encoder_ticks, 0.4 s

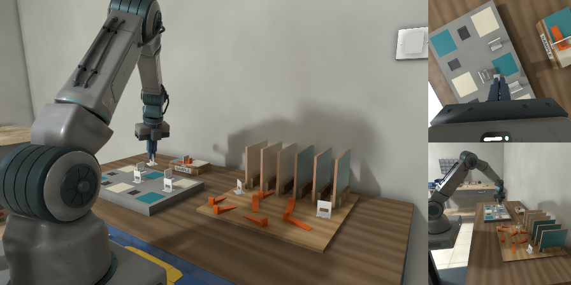R joints -14 37 24 93 -8 41 -32, 549 337 941, 8 25 -97, 94 -35 -1, 2. Torso joints 504. Base. Camera -132 -457 1202, 78 59 -21, 60 -80 -2
1890,2473,2326,3105,1956,2510,1685,2,504,0,0,2048

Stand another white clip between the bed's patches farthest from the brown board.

1790,2539,2351,2986,1925,2572,1673,0,504,0,0,2048
